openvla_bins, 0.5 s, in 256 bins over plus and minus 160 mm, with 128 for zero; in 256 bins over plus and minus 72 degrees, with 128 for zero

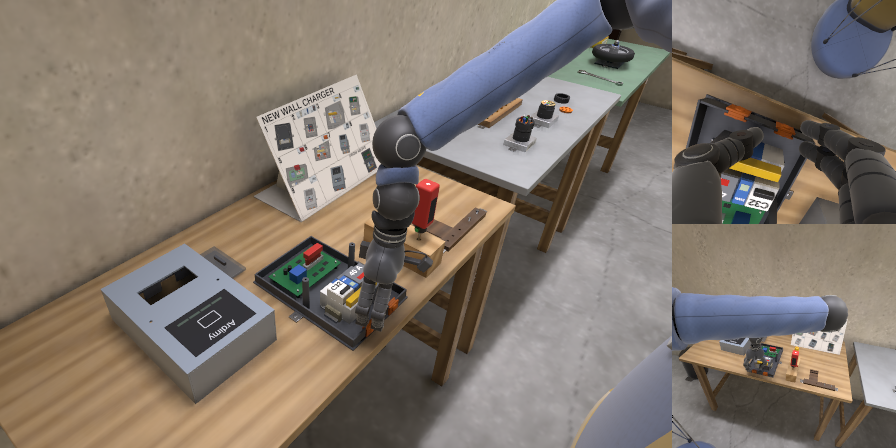R 82 173 973, -8 82 56, -34 50 -79, 48, tips 0 -39 178, 15 31 178, -15 32 178. Base. Camera 790, 2 -80 -60

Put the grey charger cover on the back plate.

136 102 101 128 128 128 71 128 129 127 128 128 128 128 128 128 128 128 128
